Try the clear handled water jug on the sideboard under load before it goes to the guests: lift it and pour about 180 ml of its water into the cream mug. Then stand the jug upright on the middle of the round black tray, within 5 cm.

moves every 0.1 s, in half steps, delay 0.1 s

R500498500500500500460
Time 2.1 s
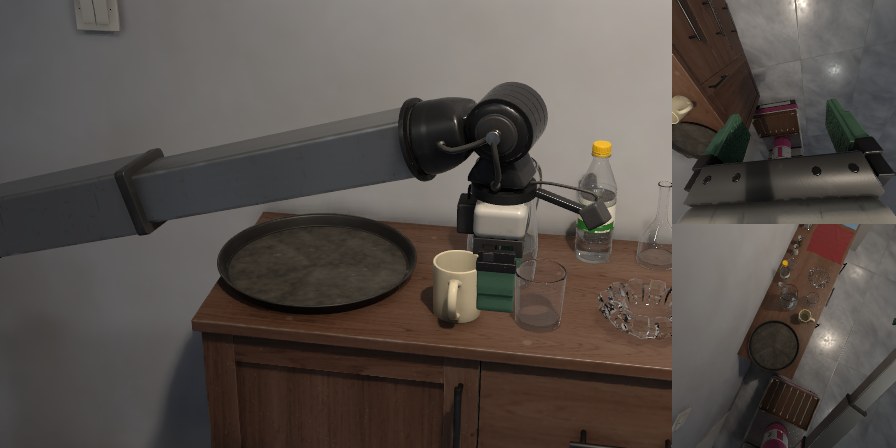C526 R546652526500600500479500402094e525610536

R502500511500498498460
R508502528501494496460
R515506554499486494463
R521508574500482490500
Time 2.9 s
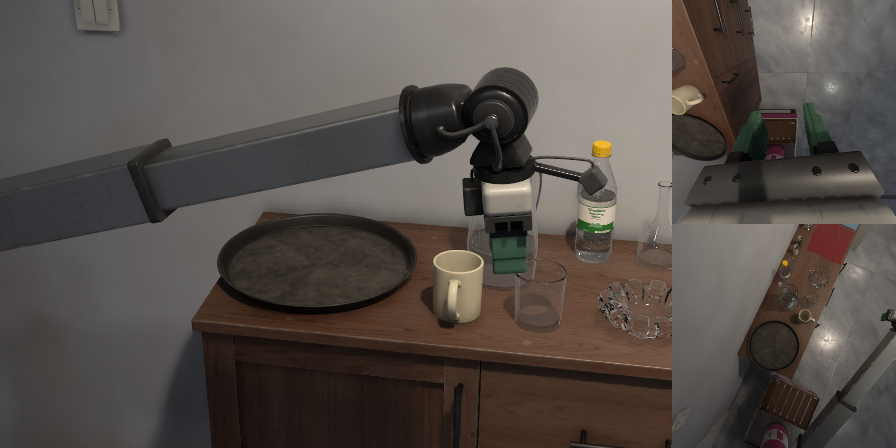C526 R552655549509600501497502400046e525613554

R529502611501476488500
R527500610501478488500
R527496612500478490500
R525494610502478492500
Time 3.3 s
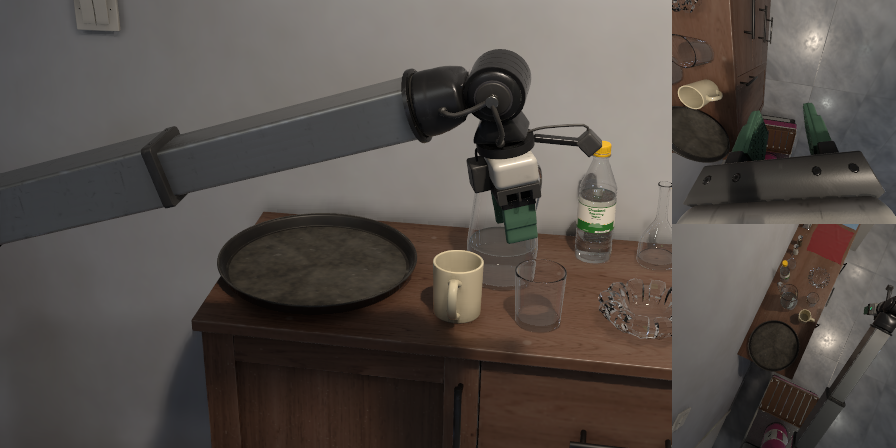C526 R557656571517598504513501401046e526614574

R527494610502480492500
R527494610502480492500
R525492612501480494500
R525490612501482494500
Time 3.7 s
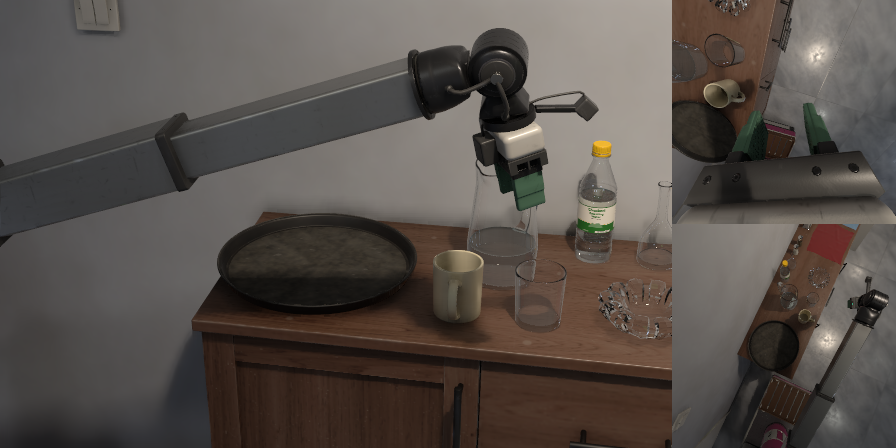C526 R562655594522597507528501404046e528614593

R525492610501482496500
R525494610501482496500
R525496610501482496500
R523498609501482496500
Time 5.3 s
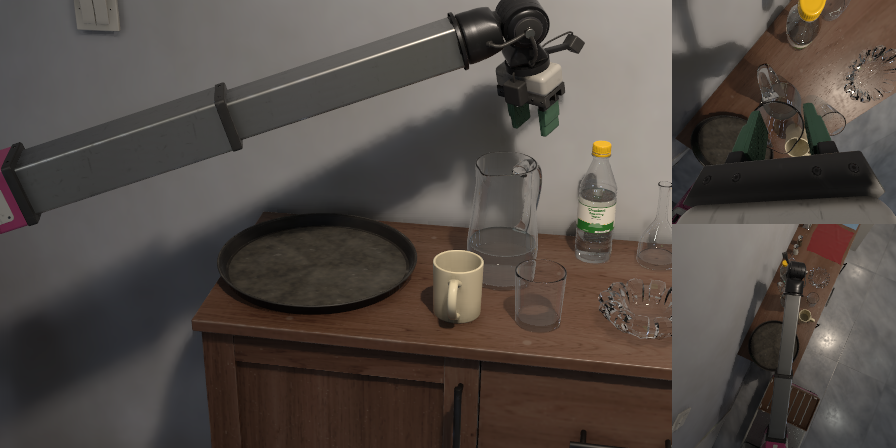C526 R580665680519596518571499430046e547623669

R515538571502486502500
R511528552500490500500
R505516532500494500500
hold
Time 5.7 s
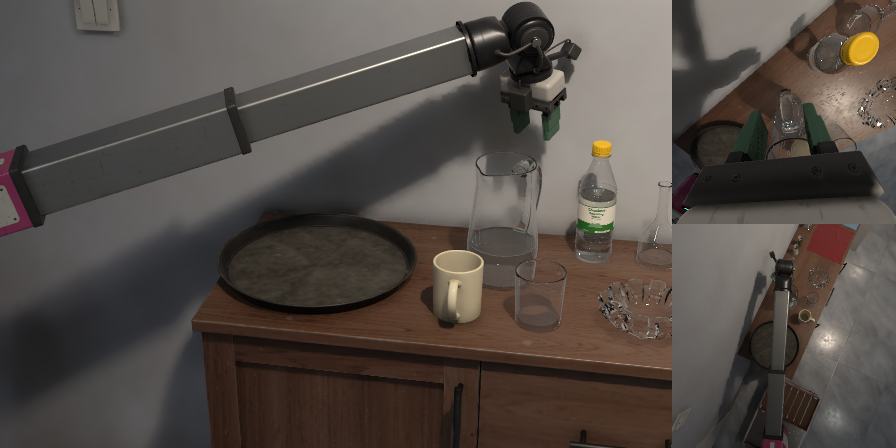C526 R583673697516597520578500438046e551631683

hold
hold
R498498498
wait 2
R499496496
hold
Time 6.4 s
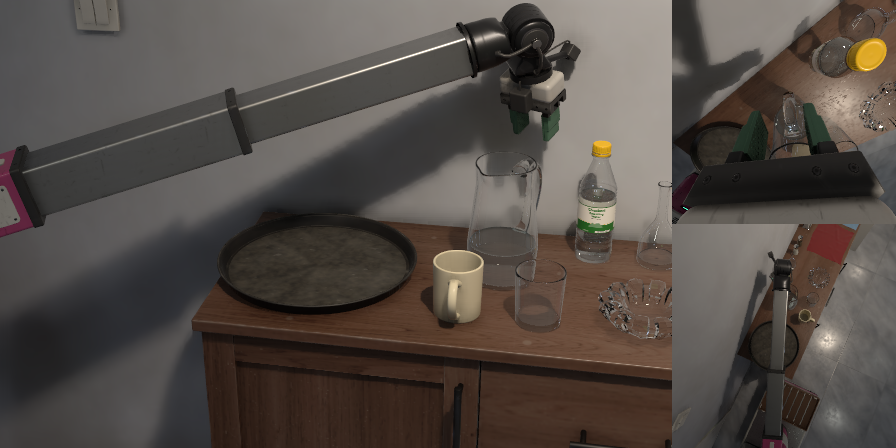C526 R583674698516597520579500438046e551632684

hold
hold
R499508494
R498520489500498498500
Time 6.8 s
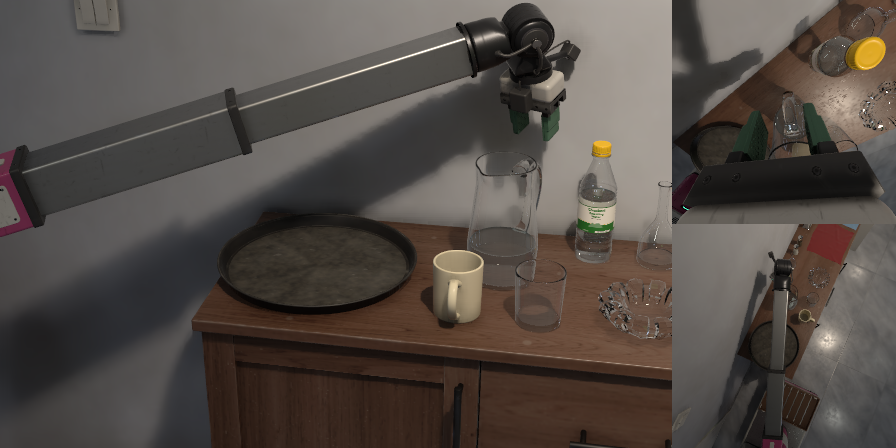C526 R583674697516597520579500438046e551631684

R497536487
R496544489
R497548493
R495544497
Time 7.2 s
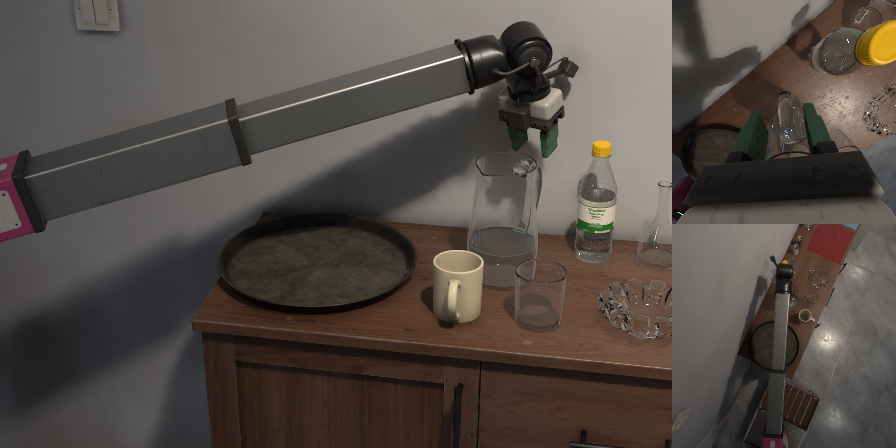C526 R583682695516596521579500439046e551638682

R489534504500498500500
R483520511500492500500
R478508518500484500500
R473502519500478500500
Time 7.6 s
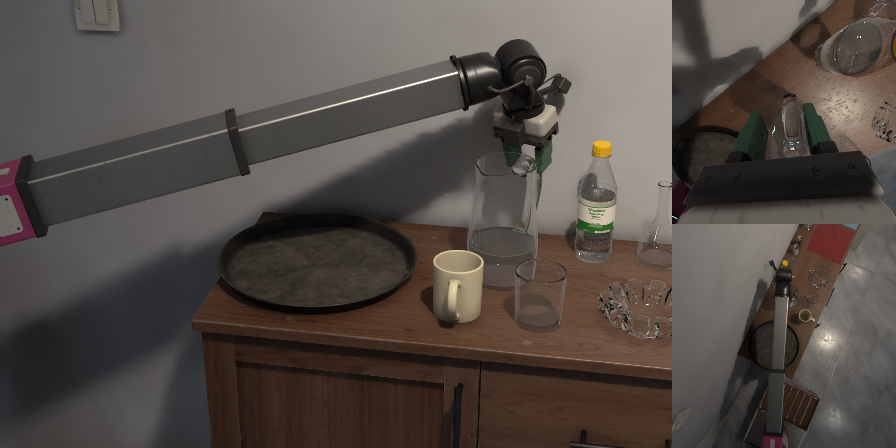C526 R580688697516596521581500442046e549645683

R467500519500472500500
R465498519500466500500
R464498517500464502500
R464498515500464502500
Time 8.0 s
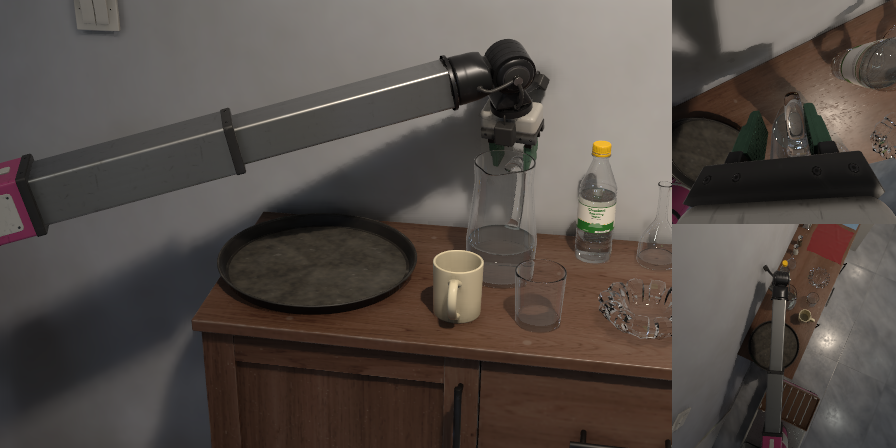C526 R574689701511596524592499460047e545645685

R461498512500464500500
R461498512500464500500
R461496508500466502500
R464494506500468502500
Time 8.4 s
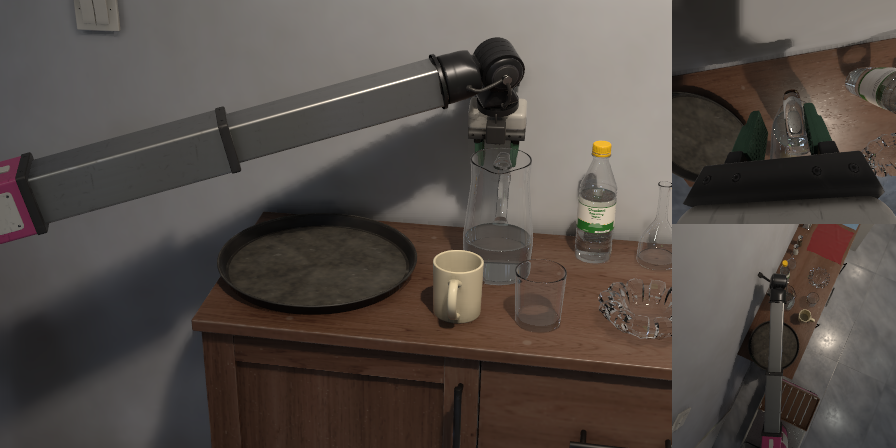C526 R567689703505597525599499484047e541645687

R471484502502474500500
R481474502502482500500
R492462500502494498500
R496458501503504495500
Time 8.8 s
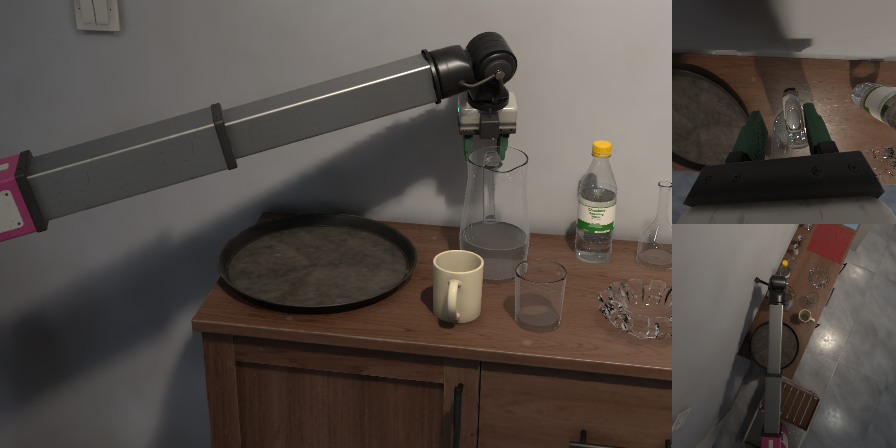C526 R562686704500596527600499501046e538643687

R495460503508514492500
R494468507513522486500
R492476508516528483500
R488484508518530481500
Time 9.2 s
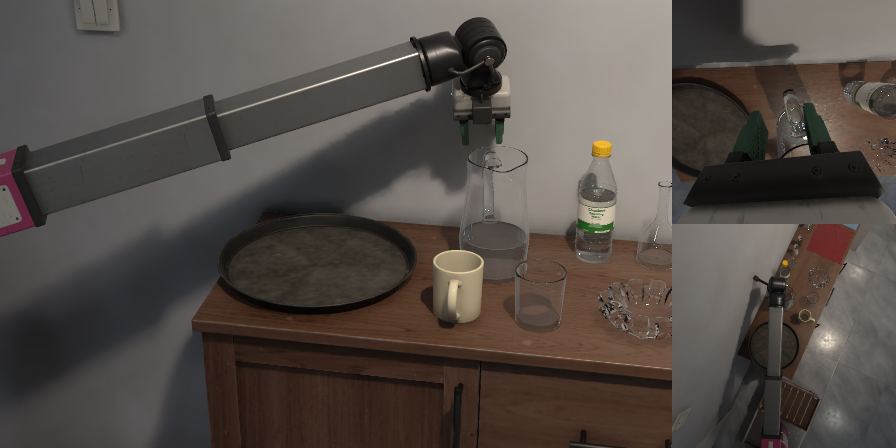C526 R561679706511594532599492490046e533638686

R489490506519532480500
R489494506519532480500
R487496505519532480500
R487498503518532481500
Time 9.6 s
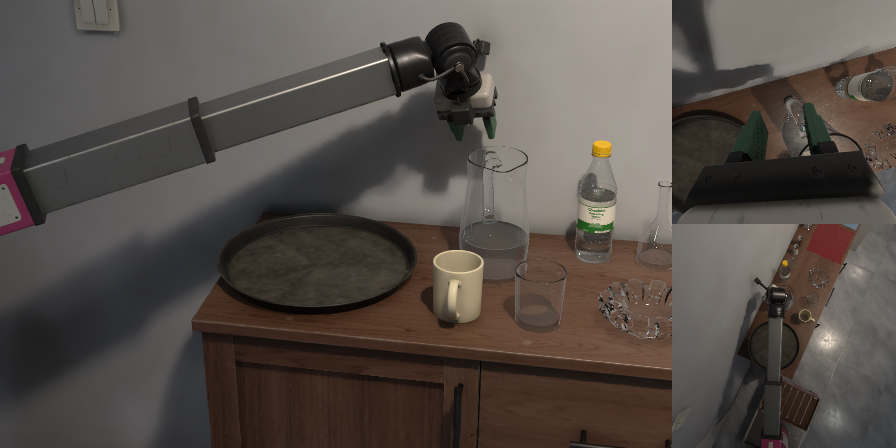C526 R559677707531587539593482467046e521639684

R487500501518532481500
R489502502519532480500
R487504501521532480500
R488506499521532480500
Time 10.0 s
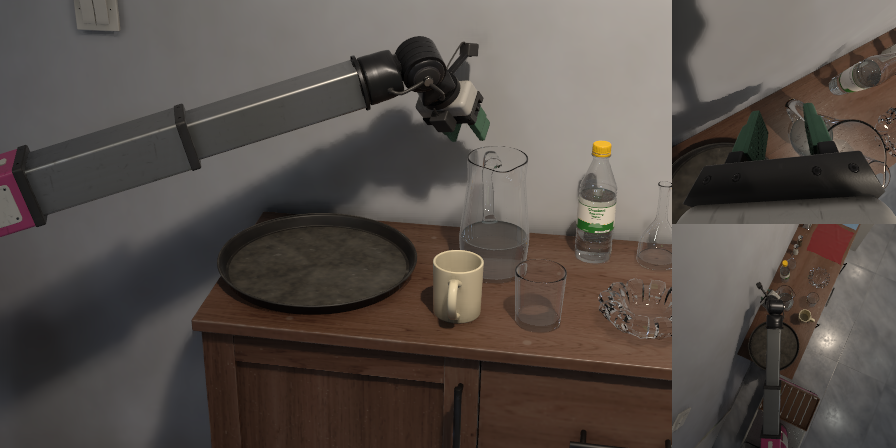C526 R556678708551576541579476444046e509644684

R490508498518532481500
R492510500518532481500
R492512500518532481500
R492516498521532480500
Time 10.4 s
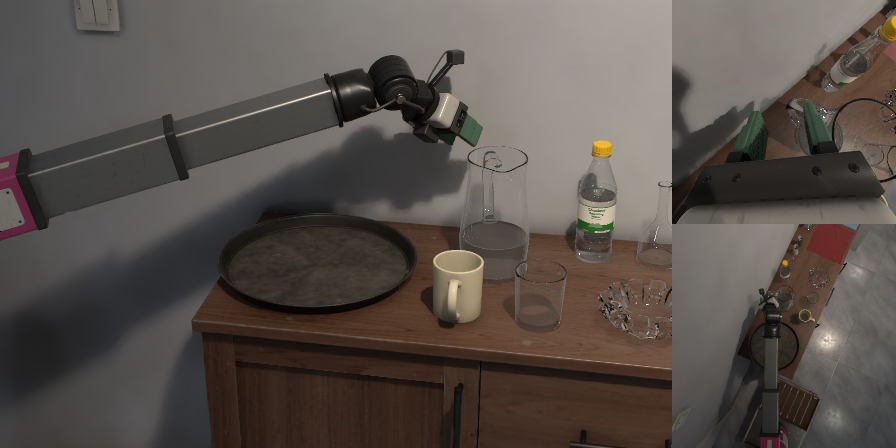C526 R554680708569562537561476425046e498652686

R495516497521532480500
R495518497520532482500
R497520497520532482500
R499522496520532482500
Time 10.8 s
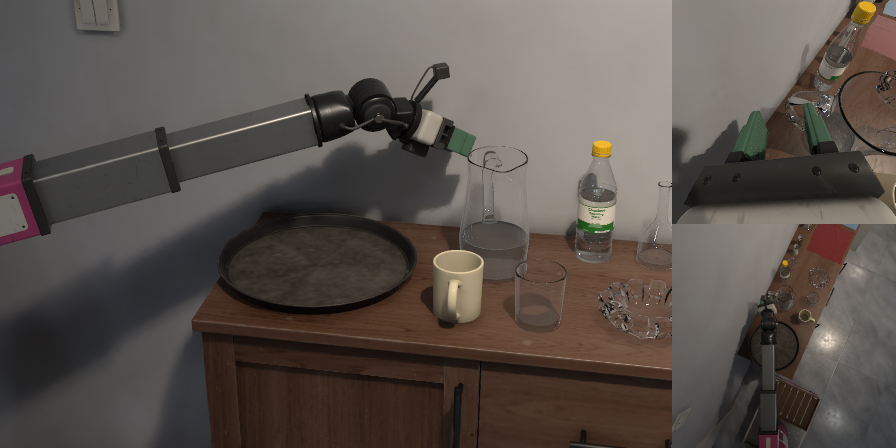C526 R553684708583548527540482410046e489662689

R501522496520532482500
R501522496518532481500
R503522495518530483500
R504520493518528485500
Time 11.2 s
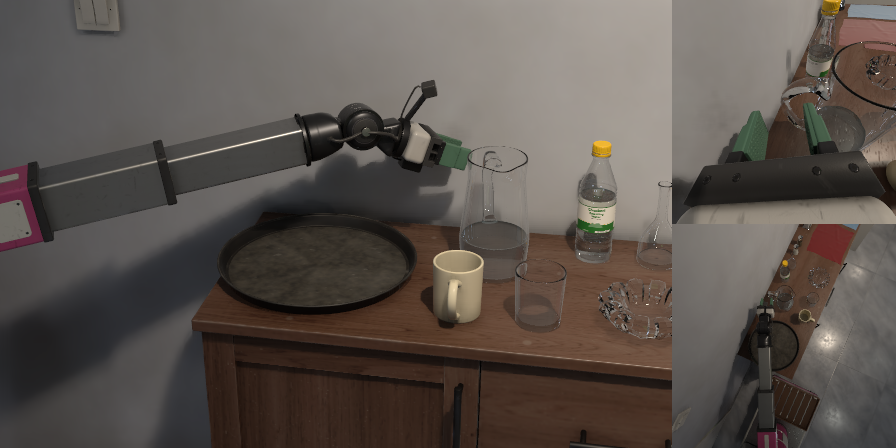C526 R553688708593534513517491402046e484673695

R504516493515522489500
R503508497510516490500
R503502497
R501500496502504498500
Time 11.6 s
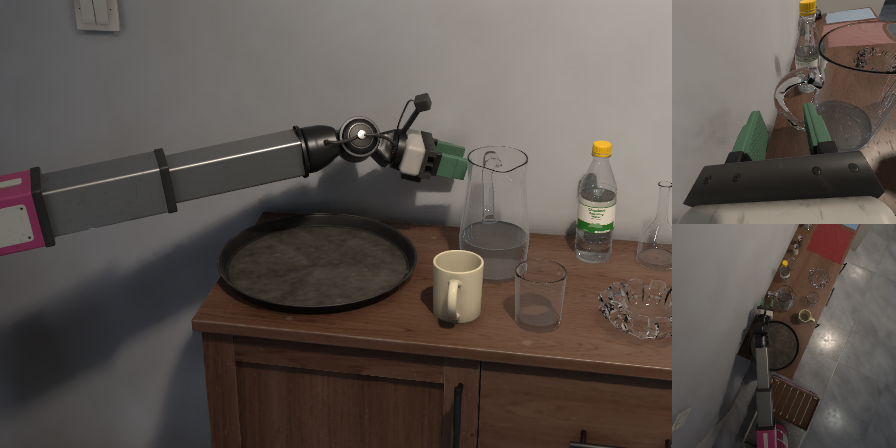C526 R554692707597526503503499400046e483680699

hold
hold
hold
R508500502
R518502504
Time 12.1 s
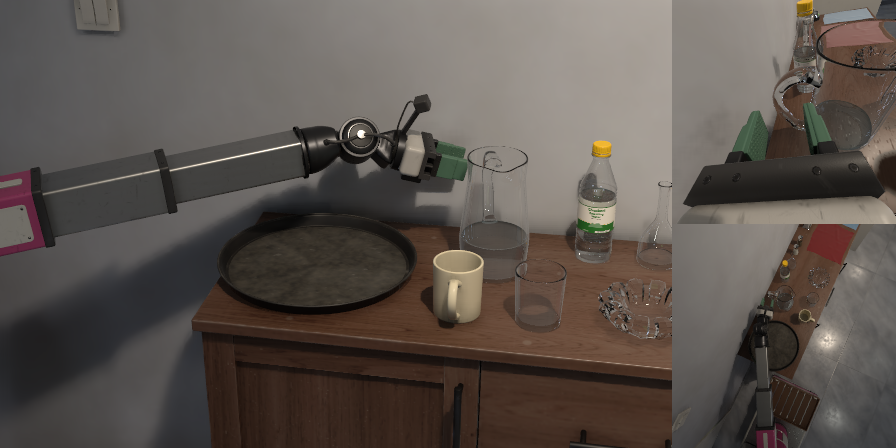C526 R554692707597525502502499400046e483681699

R532506505502500500500
R540508505
R544508503
R545508502
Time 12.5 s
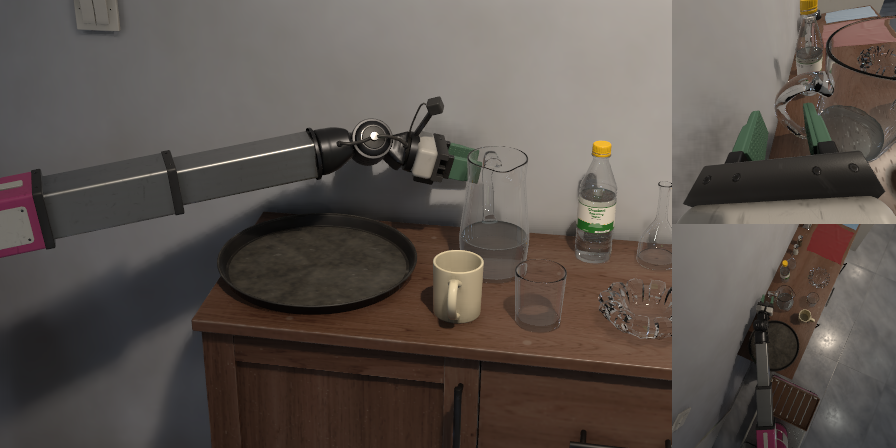C526 R561694708597526502502500400046e488682700

R539508500
R533506499500498500500
R523502499
R516500499
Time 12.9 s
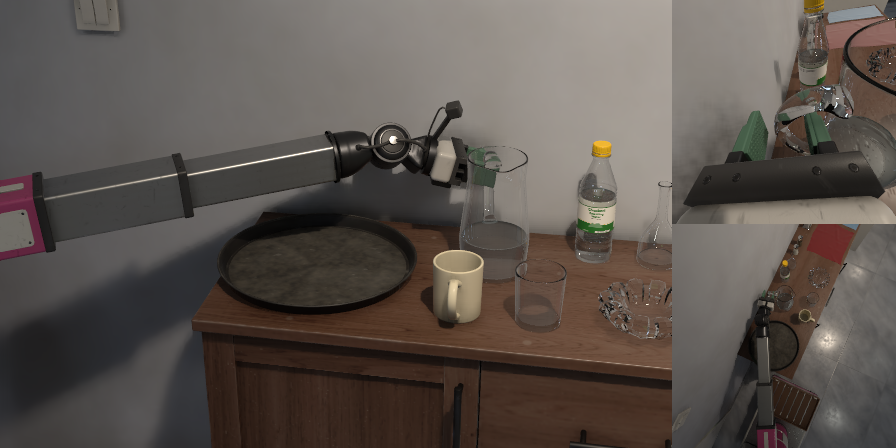C526 R568695708597526503503500400046e496684701

hold
R502498498500500500460
R498498498500500500460
R500498498500500500460
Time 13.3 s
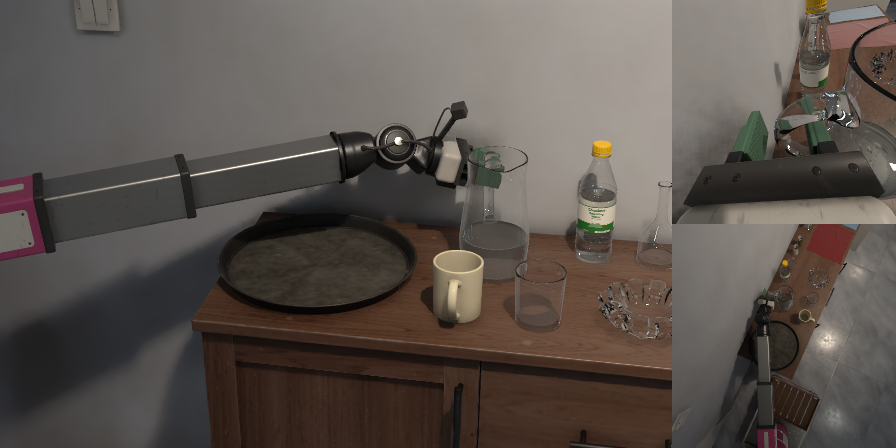C526 R570696709597526503503500400042e499684701

R500498498500500500474
hold
hold
hold
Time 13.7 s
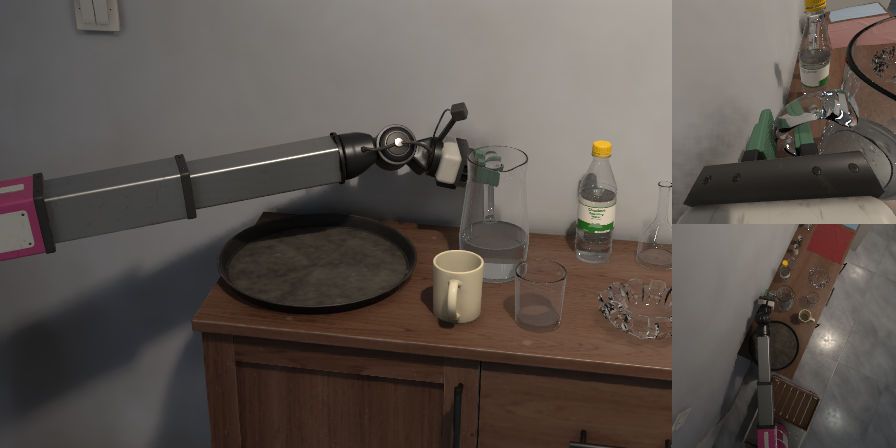C526 R570696709597525503503502400022e499684701

hold
hold
hold
R500496498
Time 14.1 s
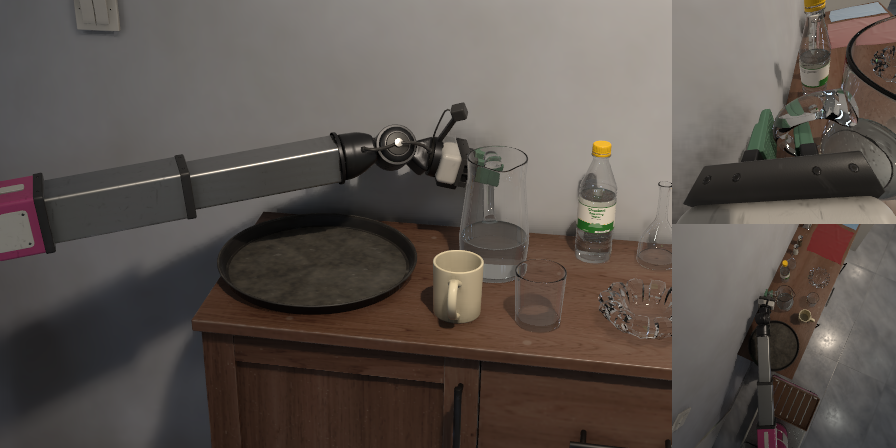C526 R570696709597525504503503400022e499684701

hold
hold
R499490496487500501500
R499484494481500502500
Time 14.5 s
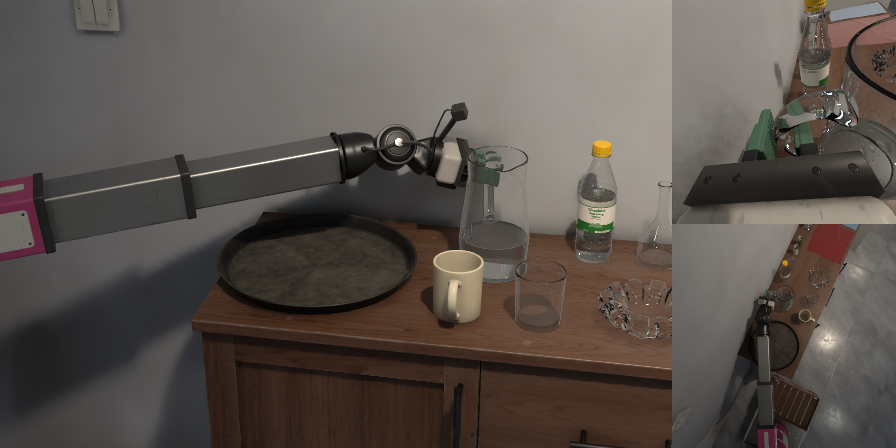C526 R570696709597526503503503400022e499684701

R500474492475500501500
R497464493476500499500
R497456493
R493450492
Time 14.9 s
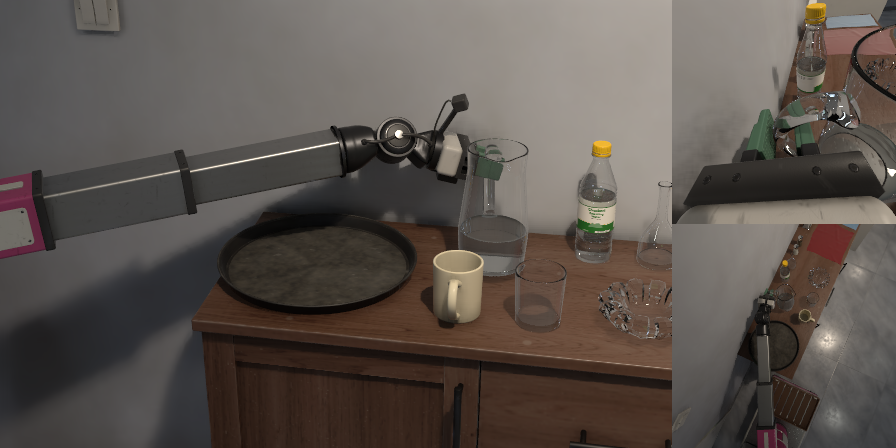C526 R570692708596526501503493400024e499681701

R490450490500500500500
R485452486510498500500
R480456479520498500500
R475458472524498501500
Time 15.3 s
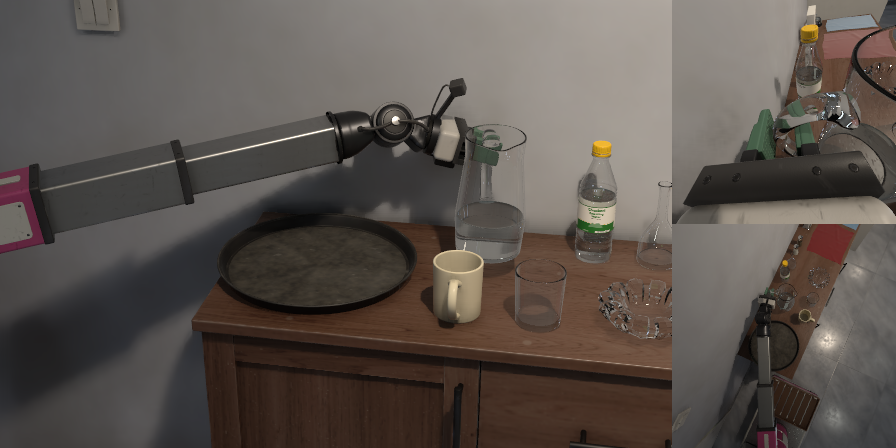C526 R568684706596527504504501400024e497674699

R470460469524498501500
R468462467524498501500
R468464467526498502500
R468466467526498502500
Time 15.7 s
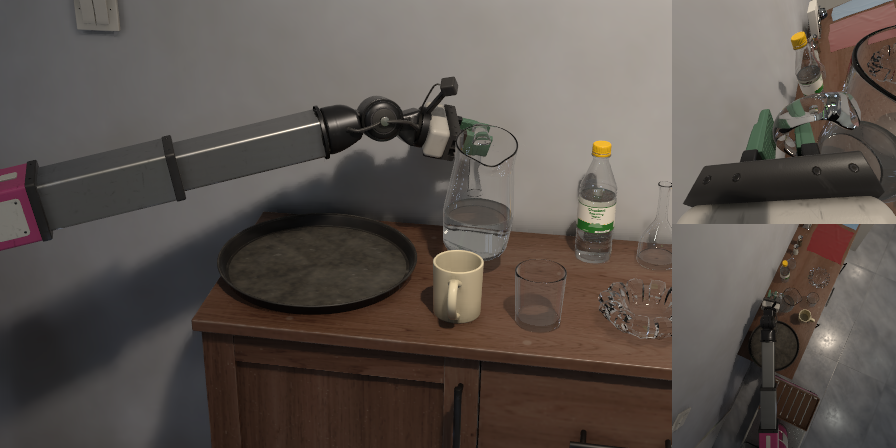C526 R562678700596526511505524403024e492668691

R470470467526498502500
R470472469526498502500
R471474471528498502500
R473474472530496502500
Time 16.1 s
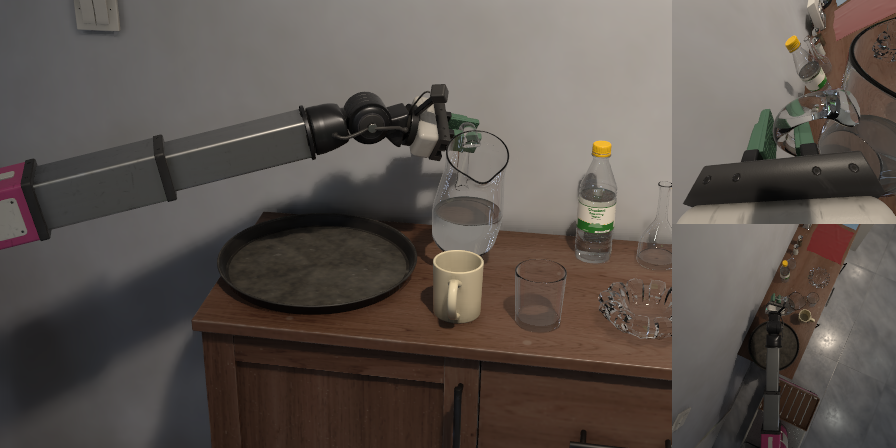C526 R557673694595525519505546411022e487665682

R475476472530498502500
R477478475530498502500
R478482479531498501500
R480482479533496501500
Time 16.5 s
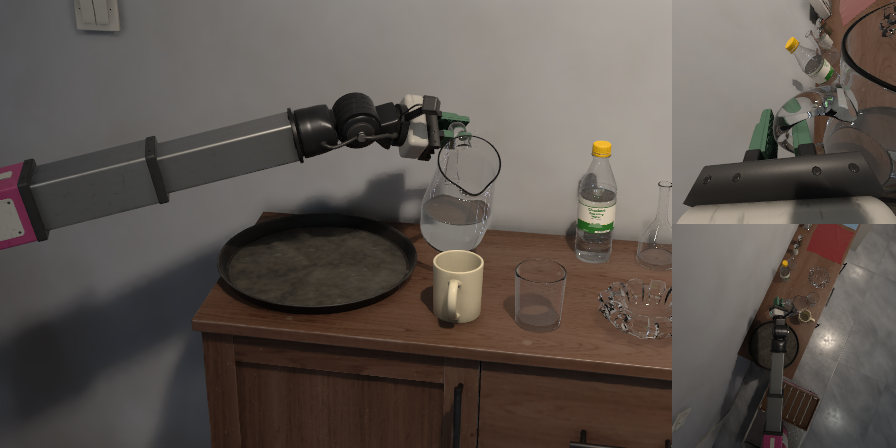C526 R552670689594522526506566425019e482663674

R481484482533498501500
R481484484530498502500
R483486484528498502500
R487486485526498502500
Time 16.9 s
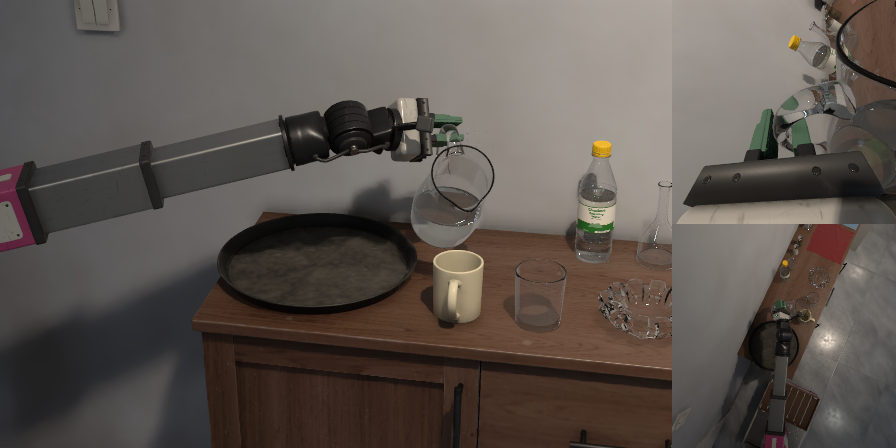C526 R548668686593517532505582443019e479664668

R490488488520498500500
R492488492514498501500
hold
R498492498504500499500
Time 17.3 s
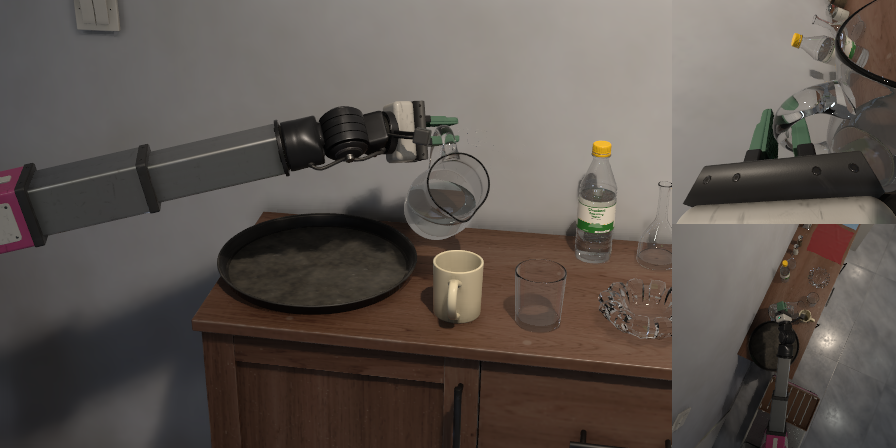C526 R547667684592513536505589455019e477664664

hold
R498494500504500499500
hold
hold
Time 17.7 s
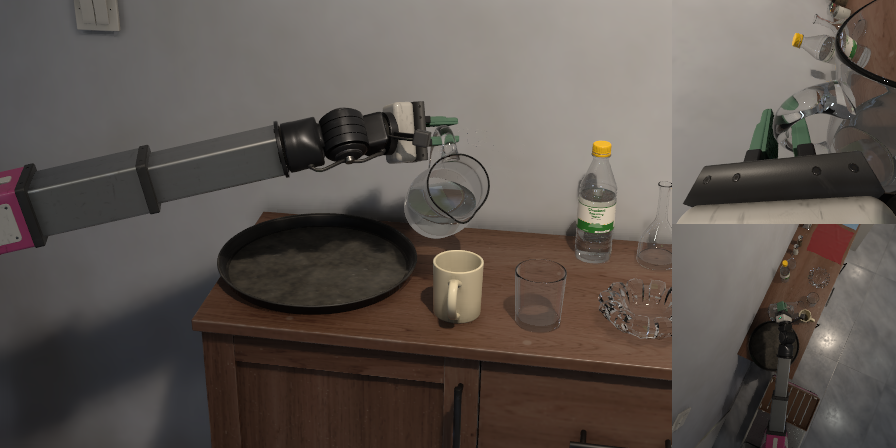C526 R547667684593512536505590456019e477665664

hold
R499494494512502503500
R501496488521502505500
R499498485526502504500
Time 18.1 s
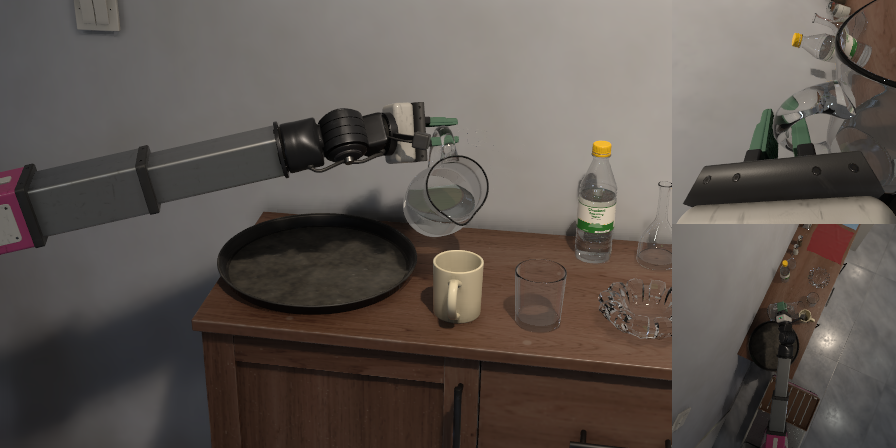C526 R547667683593511536504592461019e477665664

R499498484524500503500
R498498483522500503500
R499496484522500503500
R499496485518500502500
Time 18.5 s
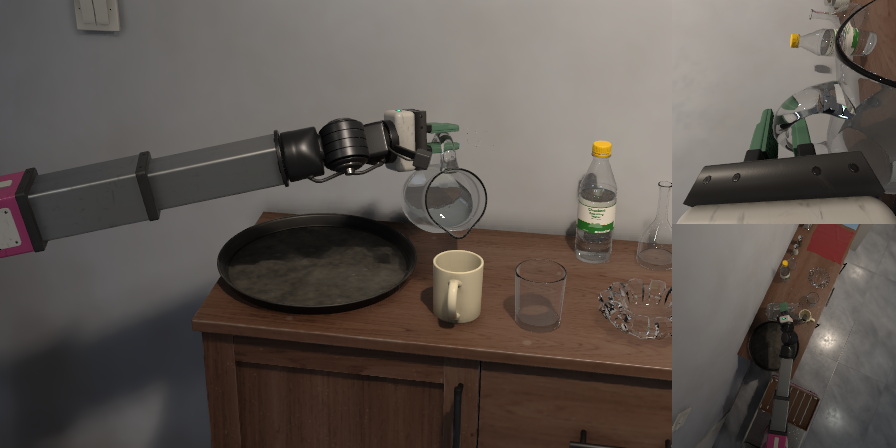C526 R547668681592508537501597476019e477667661

R501494488514500501500
R500494492
hold
R498494498504500501500
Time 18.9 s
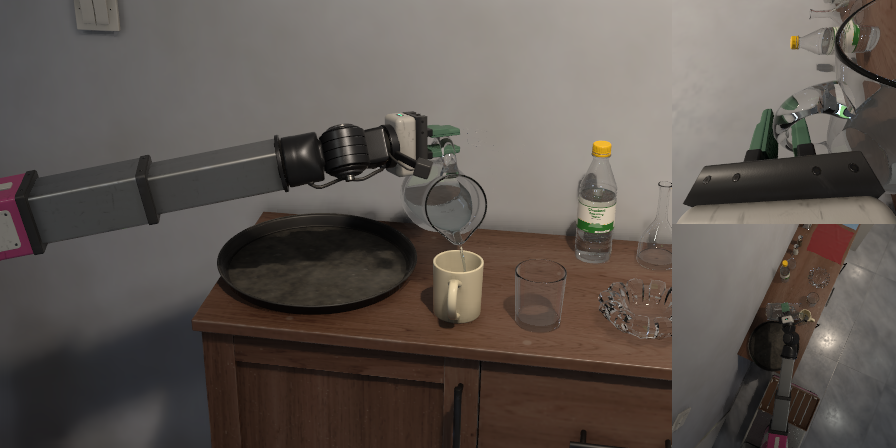C526 R547669679592506538501598482019e477669659

hold
R498492498506500499500
hold
hold
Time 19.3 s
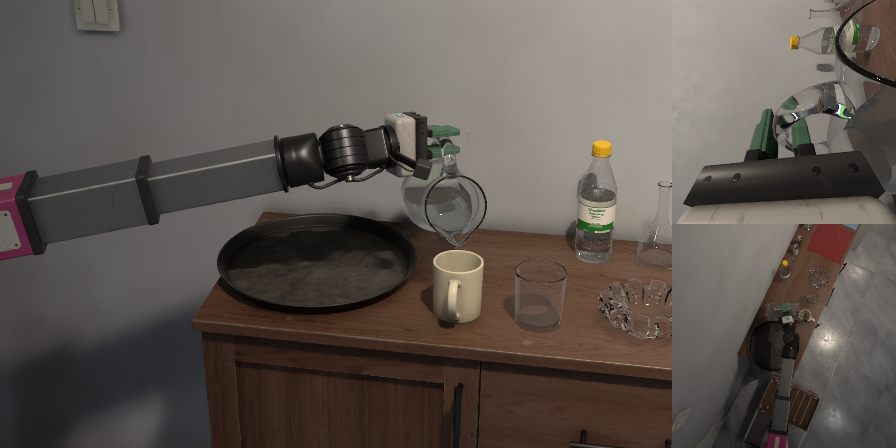C526 R547669679592505538501599484019e477669659

hold
hold
hold
hold
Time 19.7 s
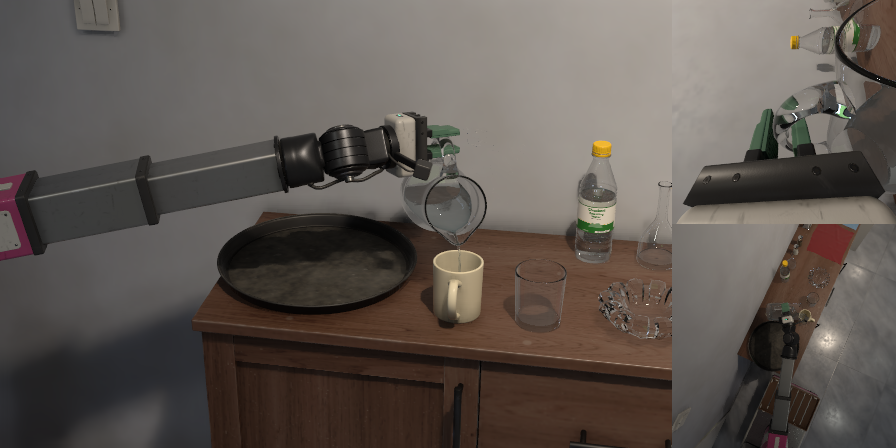C526 R547669679592506538501599484019e477669659

hold
hold
hold
hold
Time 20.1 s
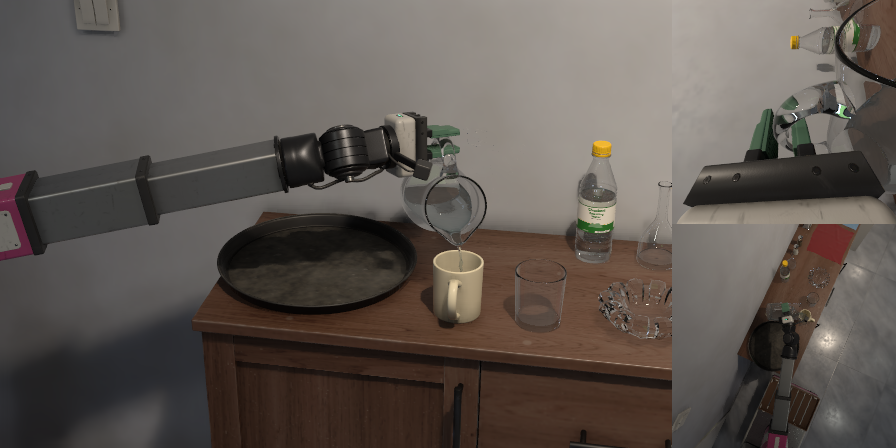C526 R547669679592506538501599484019e477669659

hold
hold
hold
hold
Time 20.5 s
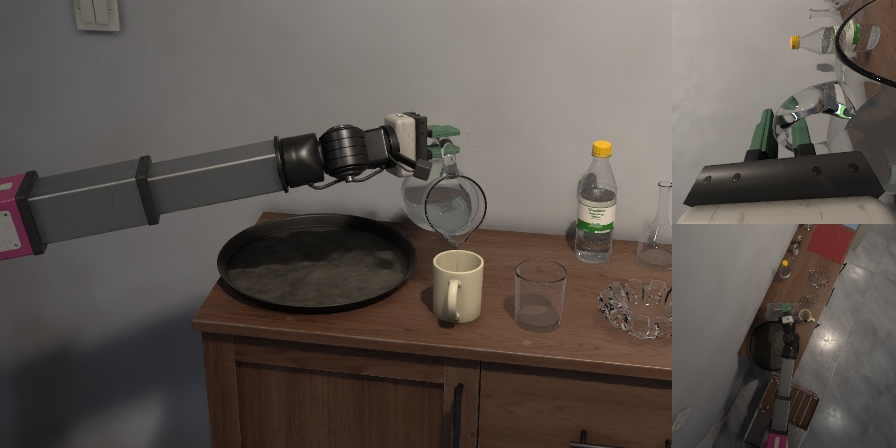C526 R547669679592506538501599484019e477669659

hold
hold
hold
hold
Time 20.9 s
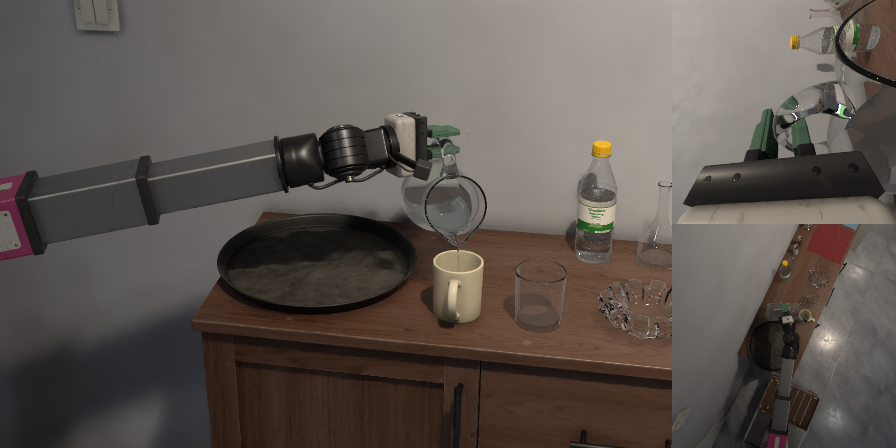C526 R547669679592506538501599484019e477669659

hold
hold
hold
hold
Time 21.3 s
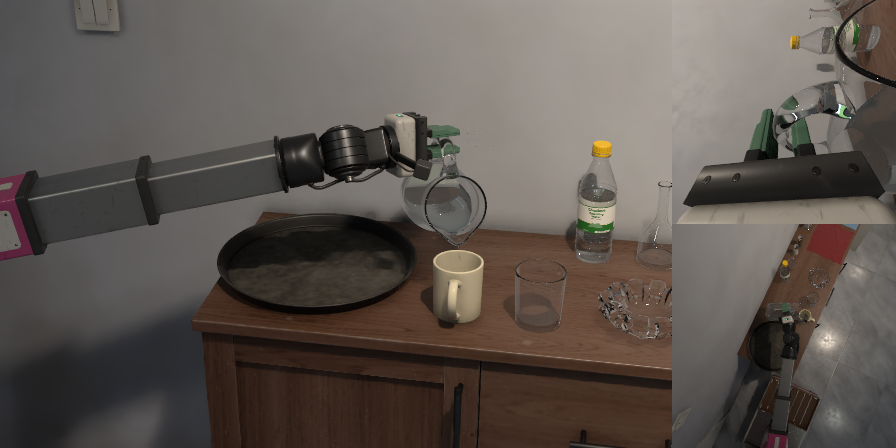C526 R547669679592506538501599484019e477669659

hold
R500488492508500502500
R501482486512500501500
R501478484514500501500
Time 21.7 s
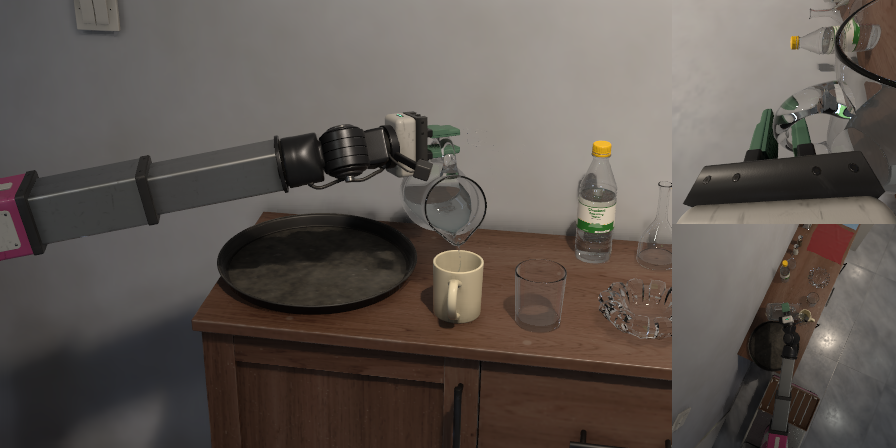C526 R547668678592506538500599486019e477669659

R501480486514500501500
R501484488512500501500
R500486490510500500500
R500486492510500500500
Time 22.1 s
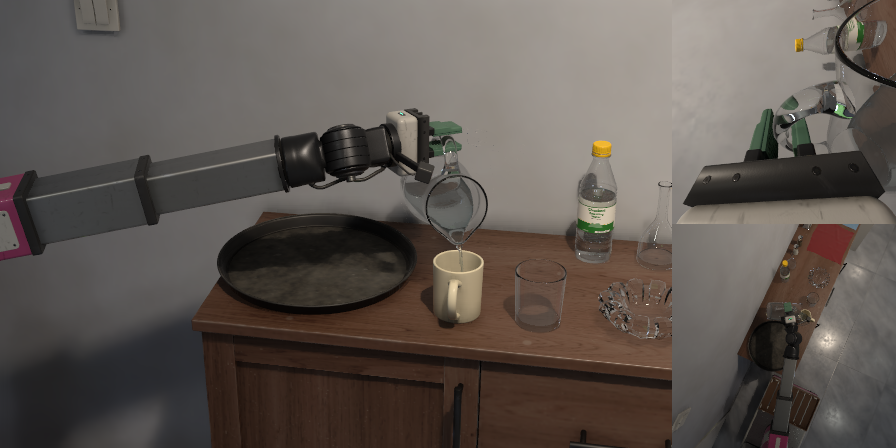C526 R547666676592503538500600492019e478667656

R500486492510500500500
R500488492508500500500
R500490492508500502500
R499490494
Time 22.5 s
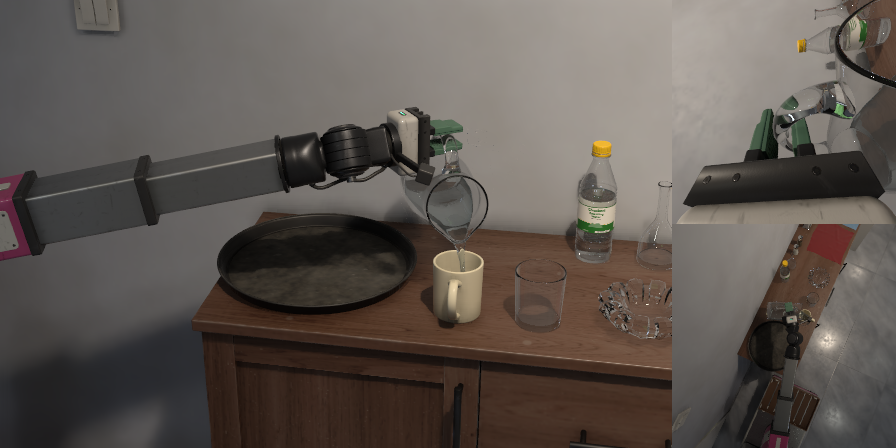C526 R547665674592502538499600496019e478667655

R499490496
hold
R498492498506500499500
hold
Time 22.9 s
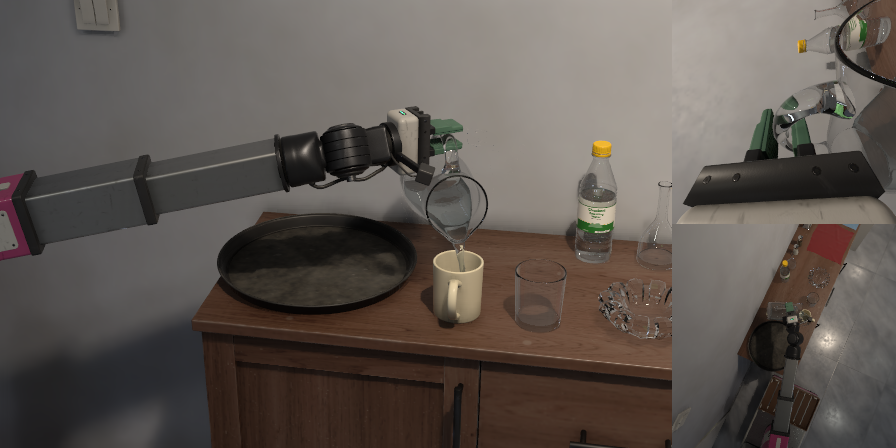C526 R547664674592502538499600497019e478666654

hold
hold
hold
hold
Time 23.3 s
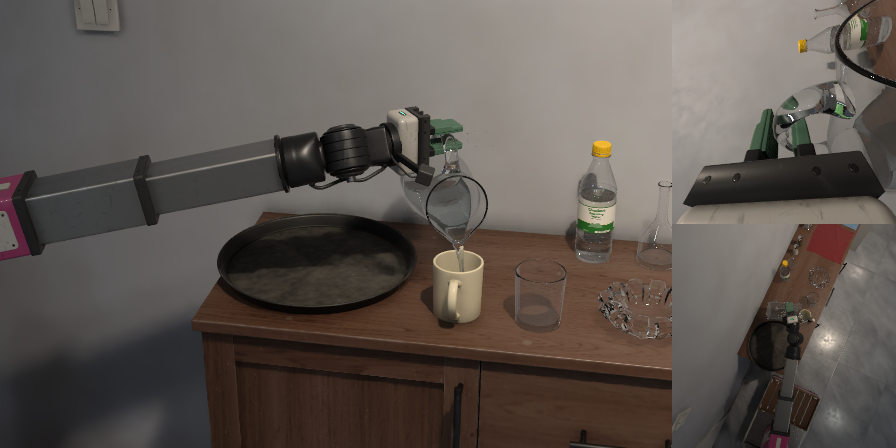C526 R547664674592502538499600498019e478667654

hold
hold
hold
hold
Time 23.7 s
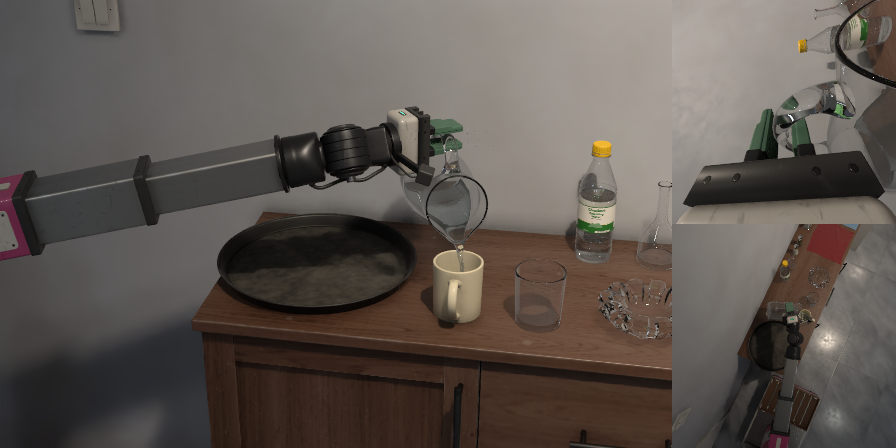C526 R547664674592502538499600498019e478667654

R500494498
hold
hold
hold
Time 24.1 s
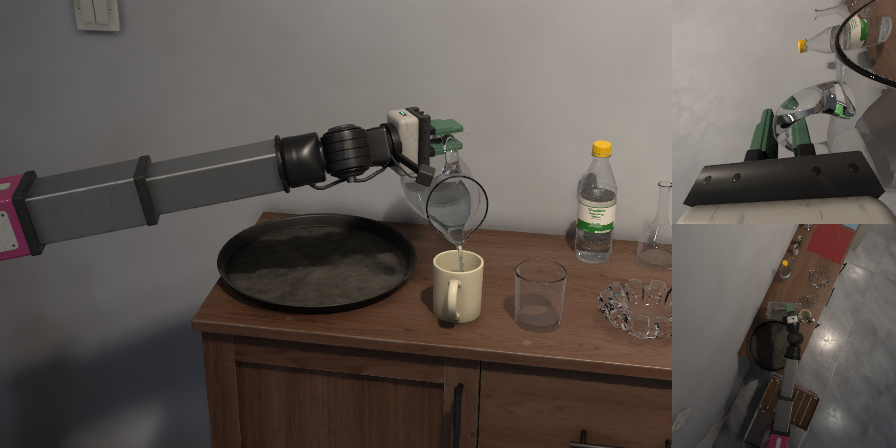C526 R547664674592502538499600498019e478667654

R498496500
R497498503500500500500
R498500508496500501500
R499500514490500500500
